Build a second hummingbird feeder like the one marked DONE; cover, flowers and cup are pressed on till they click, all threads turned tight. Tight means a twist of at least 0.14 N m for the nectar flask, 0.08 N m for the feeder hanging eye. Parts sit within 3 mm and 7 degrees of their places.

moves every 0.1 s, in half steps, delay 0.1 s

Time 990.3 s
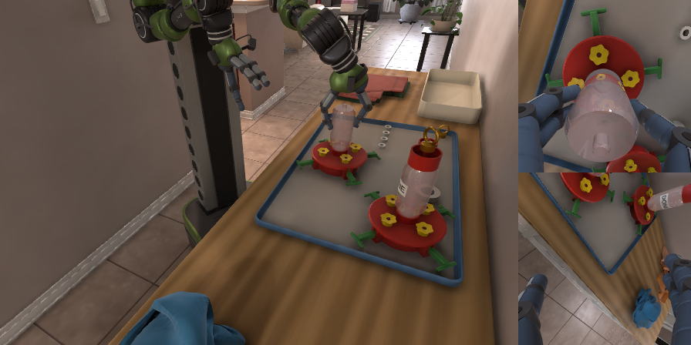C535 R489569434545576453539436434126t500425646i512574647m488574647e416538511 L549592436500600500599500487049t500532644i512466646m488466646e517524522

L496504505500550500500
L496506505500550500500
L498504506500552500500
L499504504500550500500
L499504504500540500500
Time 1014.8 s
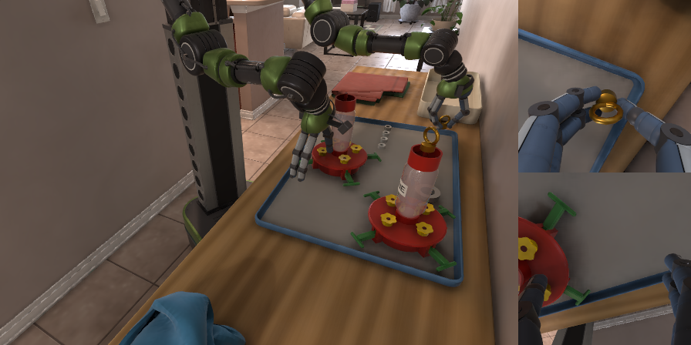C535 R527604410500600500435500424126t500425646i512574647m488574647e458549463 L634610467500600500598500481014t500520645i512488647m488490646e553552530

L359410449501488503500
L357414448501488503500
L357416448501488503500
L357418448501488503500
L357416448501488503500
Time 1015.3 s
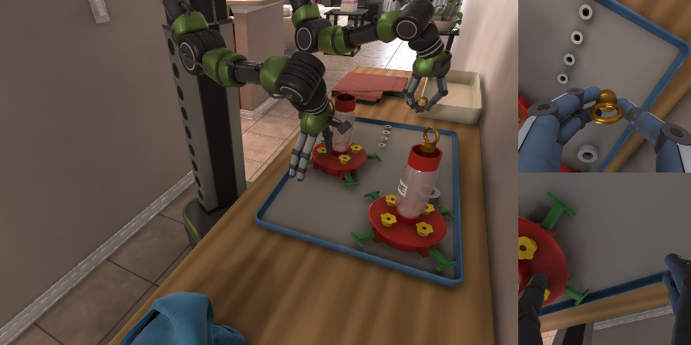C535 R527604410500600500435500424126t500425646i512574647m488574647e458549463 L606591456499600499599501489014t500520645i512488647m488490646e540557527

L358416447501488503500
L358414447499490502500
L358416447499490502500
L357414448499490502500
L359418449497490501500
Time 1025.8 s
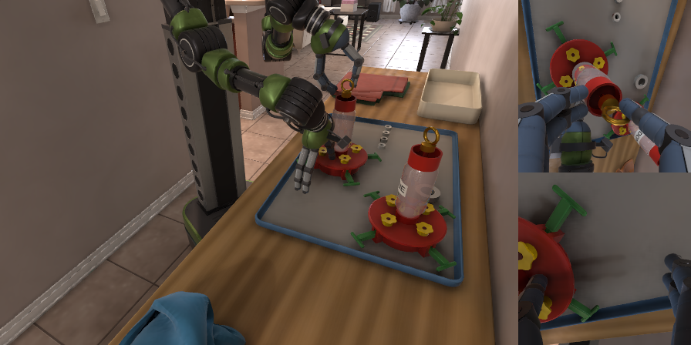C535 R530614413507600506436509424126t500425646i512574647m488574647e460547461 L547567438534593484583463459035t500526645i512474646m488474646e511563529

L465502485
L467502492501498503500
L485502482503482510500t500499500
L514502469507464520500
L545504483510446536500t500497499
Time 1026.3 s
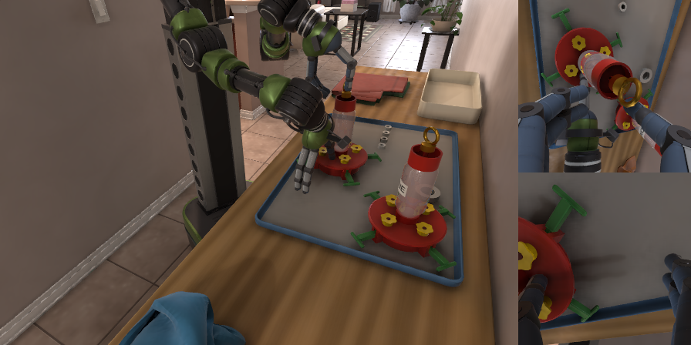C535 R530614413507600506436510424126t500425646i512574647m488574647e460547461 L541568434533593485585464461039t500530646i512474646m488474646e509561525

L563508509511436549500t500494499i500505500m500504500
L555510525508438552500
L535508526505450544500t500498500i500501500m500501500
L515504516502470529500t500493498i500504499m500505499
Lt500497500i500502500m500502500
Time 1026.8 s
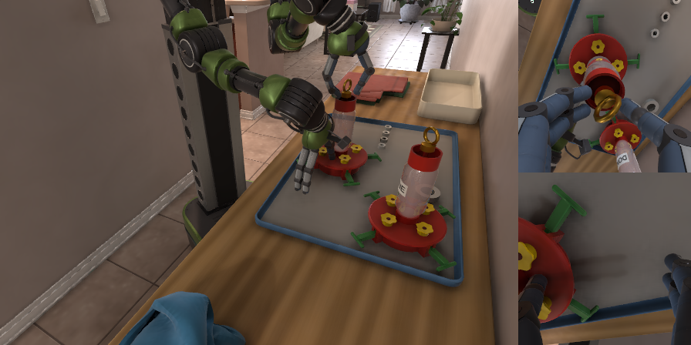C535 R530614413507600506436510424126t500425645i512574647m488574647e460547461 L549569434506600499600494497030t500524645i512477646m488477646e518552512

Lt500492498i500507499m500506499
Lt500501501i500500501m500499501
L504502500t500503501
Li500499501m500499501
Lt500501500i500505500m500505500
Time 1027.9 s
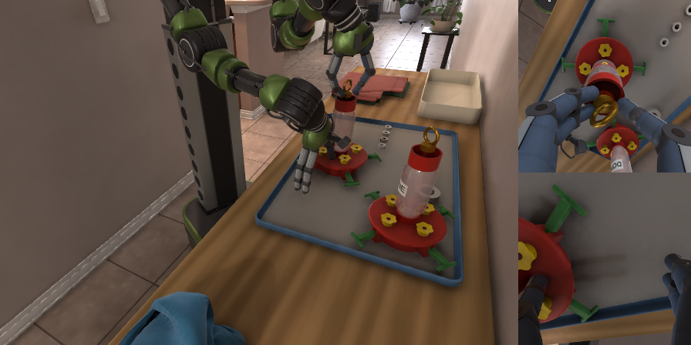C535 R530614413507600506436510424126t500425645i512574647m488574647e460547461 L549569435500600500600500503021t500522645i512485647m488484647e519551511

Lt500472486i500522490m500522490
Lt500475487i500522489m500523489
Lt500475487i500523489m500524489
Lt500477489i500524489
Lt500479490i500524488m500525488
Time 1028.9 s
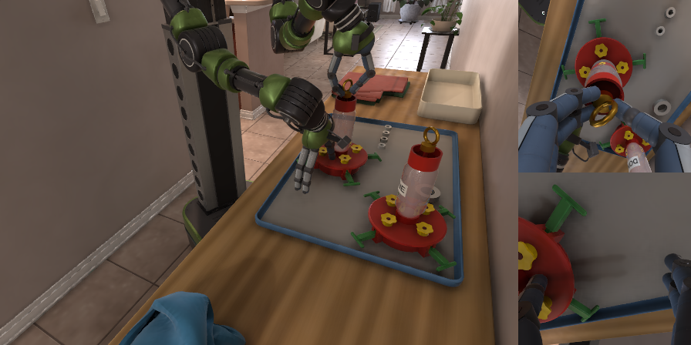C535 R530614413507600506436509424126t500425645i512574647m488574647e460547461 L549569435501600500598499479010t500514641i512487646m488486646e519553513

L503512499501584503500
L503512499501582503500
L503512499501578503500
L503512497500562500500t500482493i500521490m500523489
Rt500518506 L503512497500538500500t500486495i500516492m500519491
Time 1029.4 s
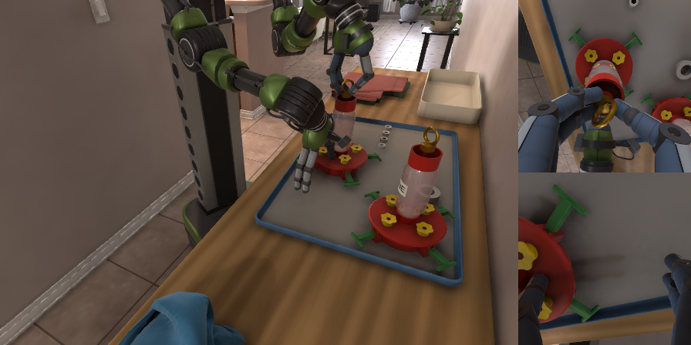C535 R530614413507600506436509424126t500425646i512574647m488574647e460547461 L549569435500600500571500429008t500513641i512490645m488487645e521557519

Lt500491498i500513494m500515493
Lt500496500i500511495m500512495
Rt500517506 Lt500500502i500508497m500509497
Lt500504503i500505499m500506498
L505516498501504503500t500505503i500502499m500504498
L505516498501510503500i500503499
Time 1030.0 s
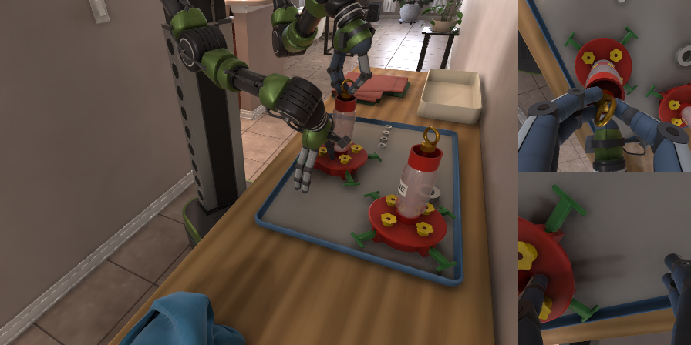C535 R530614413507600506435509424126t500425646i512574647m488574647e460547461 L549568435501600499562499422009t500513643i512489646m488487646e521558521

L505516498501516503500
hold
hold
hold
R496540505 L505516498502504501500
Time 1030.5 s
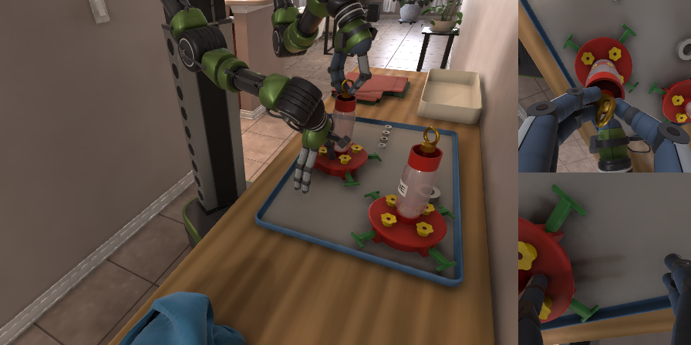C535 R530614413507600506435509424126t500425646i512574647m488574647e460547461 L549568435500600499557499418011t500515643i512488646m488487645e522558521

L505516498502516501500
L505516498502528501500
L505516498502528501500
hold
Lm500503499
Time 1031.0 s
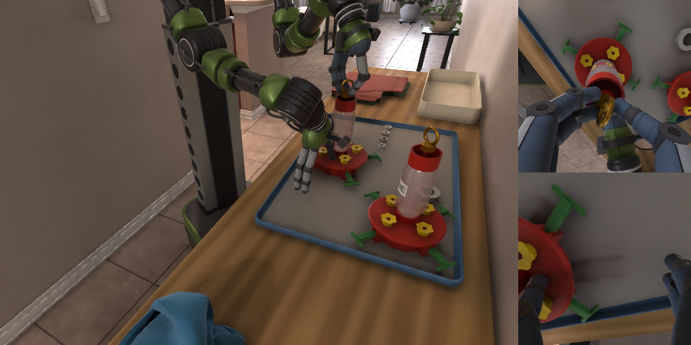C535 R530614413507600506435509424126t500425645i512574647m488574647e460547461 L549569435500600499546499411014t500518645i512487646m488488645e522558522

Rt500518506 Lt500497499m500502500
L505512498t500495498
Lt500494498i500506498
Rt500519506 L505508498t500497499i500503499m500502500
L504504500t500501500i500501500m500501499
L503502499502498501500t500502501i500499500m500500499
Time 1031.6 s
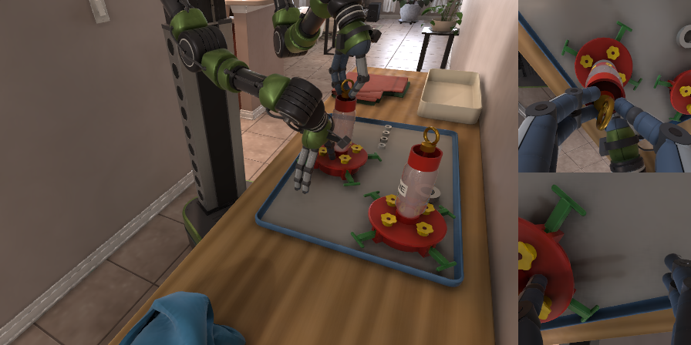C535 R530614413507600506436509424126t500425645i512574647m488574647e460547461 L549569435500600499544499410016t500519645i512487646m488486646e522558522

Lt500504500i500497500m500498499
L503502497i500497500
Lt500502500
Lt500499500m500499500
Lt500499500
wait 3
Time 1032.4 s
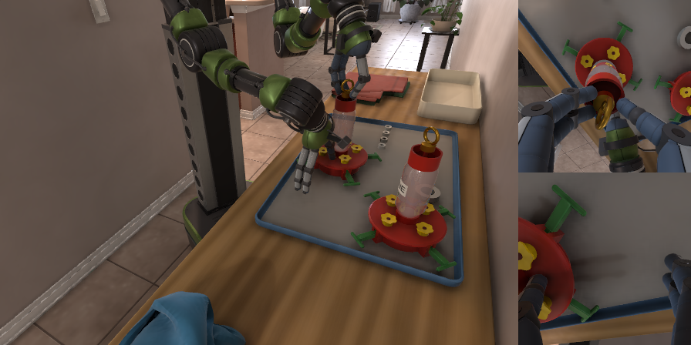C535 R530614413507600506436510424126t500425645i512574647m488574647e460547461 L549569435500600500545500411022t500522645i512483646m488483645e522558522

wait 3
Lt500501500i500499500m500499500
L503502499500494500500
L503502499500458500500
L502502501500420500500i500498500m500499500
L502502501500388500500i500496500m500498500
L502500501500384500500t500497501i500503501m500500502
Rt500519506 L503500499500414500500t500496501m500501502
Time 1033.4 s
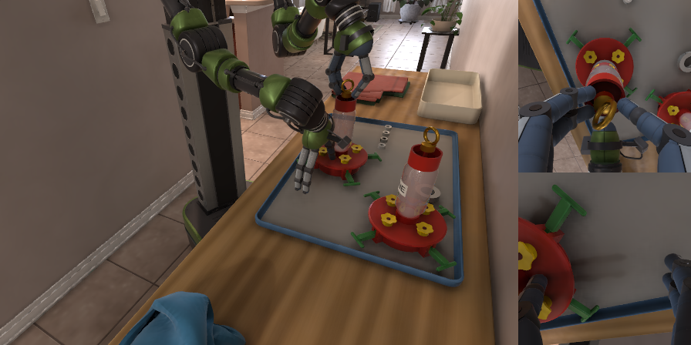C535 R530614413507600506436510424126t500425645i512574647m488574647e460547461 L549570435500600500574500432025t500523645i512481646m488482645e521557519

Lt500496500
L504502500500484500500t500494500i500506500m500504501
L504502500t500494500i500506500m500505500
Rt500520506 Lt500499500i500501499m500506500
Lt500494497i500507497m500506498
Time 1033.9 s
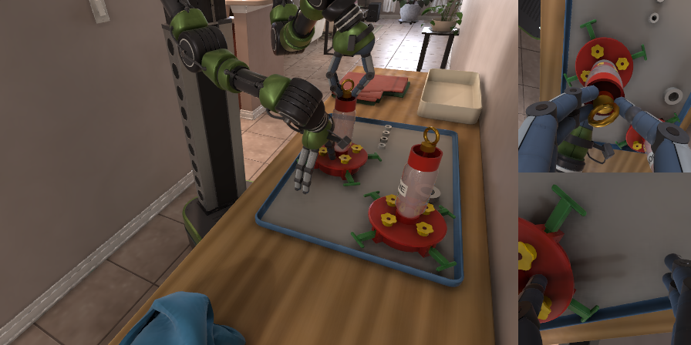C535 R530614413507600506436510424126t500425645i512574647m488574647e460547461 L549569435500600500594500465017t500518646i512485648m488484647e520555516

L503502499t500482491i500516493m500514494
Lt500472485i500523489m500521489
Lt500478489i500519492m500517492
Lt500479490
Lt500477489i500520491m500519492
Lt500475488i500522490m500521491
L502502501500502500500
L502502501500506500500
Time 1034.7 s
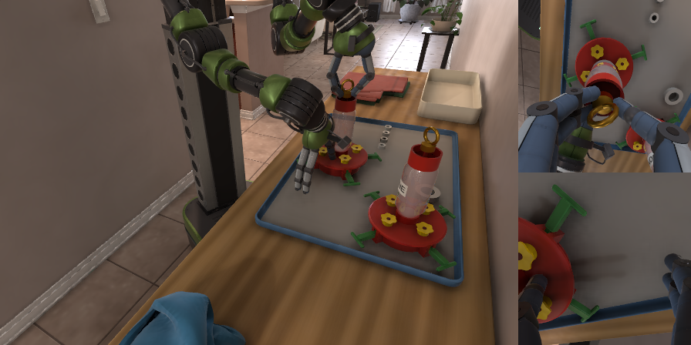C535 R530614413507600506436510424126t500425645i512574647m488574647e460547461 L549570435500600500593500464013t500516644i512487647m488485647e520555516

L503504499500516500500t500474487m500522490
Rt500519507 L501506498500528500500t500479490i500518492m500517492
L501506498500538500500t500480491m500517493
L503504499500540500500t500478490i500519491m500518492
L502504501500528500500t500475488i500522490m500519491
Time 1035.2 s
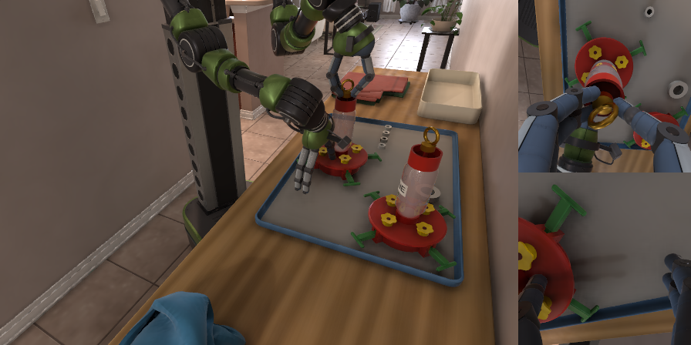C535 R530614413507600506436510424126t500424645i512574647m488574647e460547461 L549570435500600500588500452013t500516644i512487647m488486646e520556517

L502504501500516500500t500473485i500525488m500521490
Rt500520506 Lt500472485m500522490
R502502501500500500500 L503502499500498500500i500526487m500521490
Rt500521506
R501502498 L502500501500498500500
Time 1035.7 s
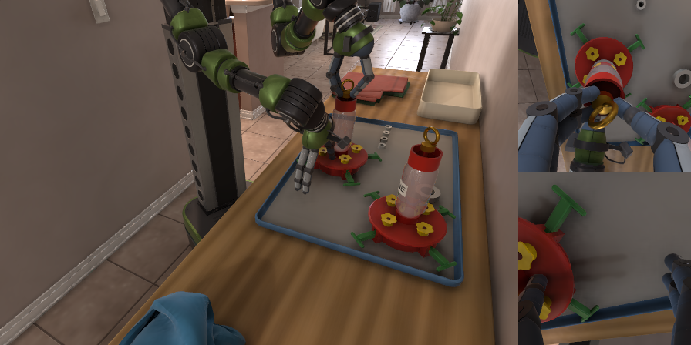C535 R531614413509599507436511424126t500426646i512574647m488574647e459547460 L549570435500600500582500442012t500516644i512486647m488487646e520556518

Rt500514504
Rt500511503
Rt500509503
R498504499t500507502 Lt500479490i500520491m500517493
R497488501493502506500t500506502 L502498501t500492497i500507498m500506498
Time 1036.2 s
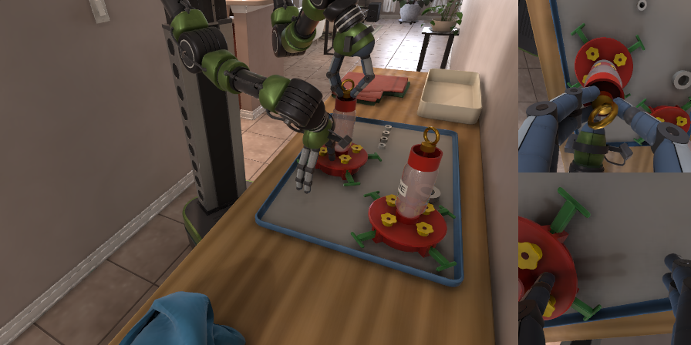C535 R531613413509599508436512424124t500432648i512574647m488574647e459548461 L549570435500600500582500443012t500515644i512486647m488487646e520557518

R496466499492500510500t500505502 Lt500501500i500499500m500499500
R490432492488500515500t500502501 L502496501t500502500i500498500m500498500
R484400481485500516500t500495499 L499494502t500503500i500498500m500497500
R471392468485500516500t500490496 L499476504t500504500i500497500m500497500
R465400461487500512500t500491496 L496454509t500510501i500489499m500489500
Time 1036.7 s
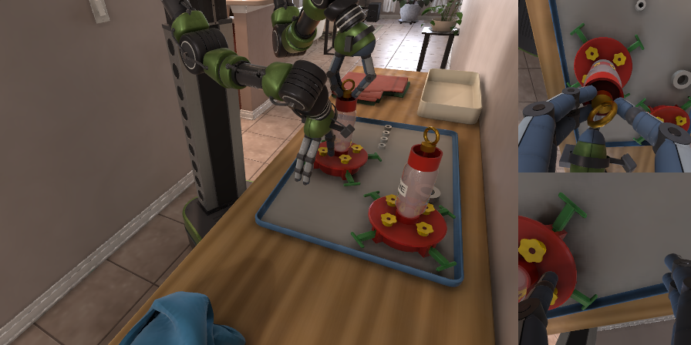C535 R530604411503600503436504424122t500435650i512574647m488574647e459548462 L550570434500600500582500443018t500518644i512482647m488483646e520556518

R467424464t500493497 L491420529t500508501i500488499m500488500
R476448474 L484398554t500506501i500492499m500489499
R486472486 L476396581i500498500m500496500
L472412596m500501500
L475438589t500501500
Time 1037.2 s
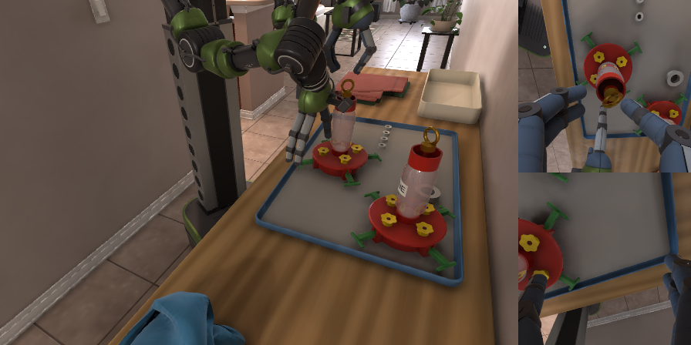C535 R524589405498600497436496424126t500425646i512574647m488574647e459546459 L548554441500600499582499443039t500527645i512472646m488470646e520555516

L481458568
L488478538
R499500502
hold
hold
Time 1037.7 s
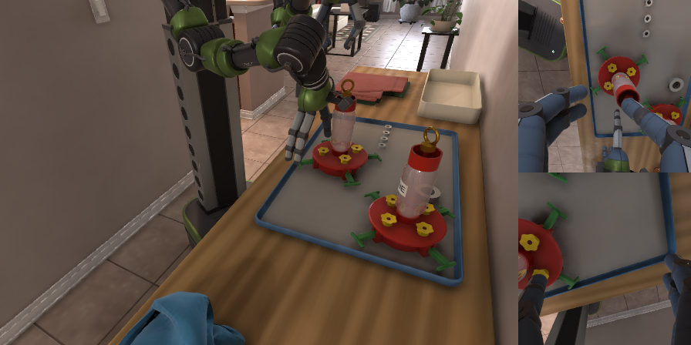C535 R524589404497600497436496423126t500424646i512574647m488574647e459546459 L544545454500600499582500443038t500528645i512473647m488473646e519556518

hold
hold
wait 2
L497498503
R500500504 L496498505
hold
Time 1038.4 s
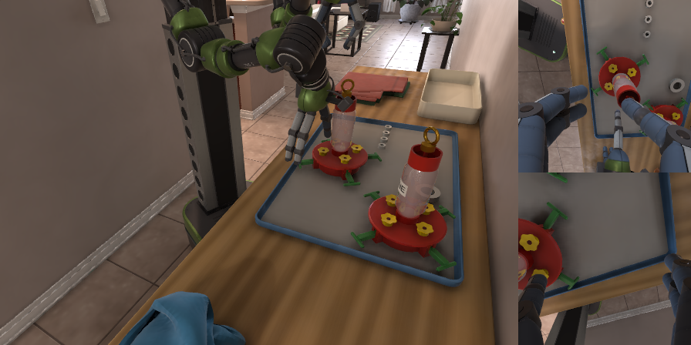C535 R524589404497600497436496423126t500424646i512574647m488574647e459546459 L544545454500600500582500443038t500528645i512473647m488473646e519556518

hold
L499498504
hold
hold
hold
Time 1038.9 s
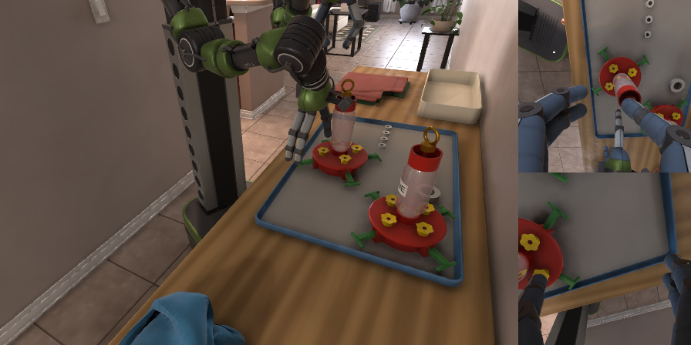C535 R524589405497600497436496423126t500424646i512574647m488574647e459546459 L544545454500600500582500443038t500528645i512473647m488473646e519556518

hold
hold
hold
hold
hold
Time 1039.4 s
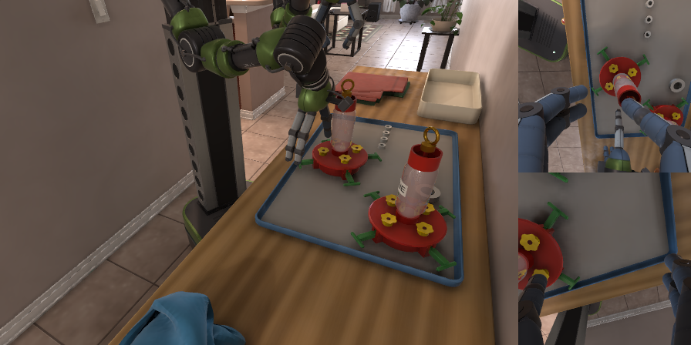C535 R524589405497600497436496423126t500424646i512574647m488574647e459546459 L544545454500600500582500443038t500528645i512473647m488473646e519556518

done
